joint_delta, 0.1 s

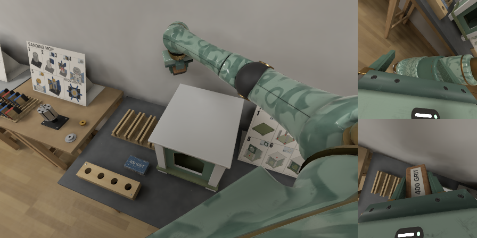R joints 61 28 -49 55 61 -91 -117, 646 -361 1162, 38 -25 -89, -33 -94 12, 51. L joints -45 36 -2 77 -57 49 -118, 110 351 887, 54 -58 -62, -41 -82 40, 110. Torso joints 585. Base. Head -30 51. Camera 81 -38 1618, 55 -31 -78, -50 -87 0

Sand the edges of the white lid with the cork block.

R502502478515487499438490 B500500500
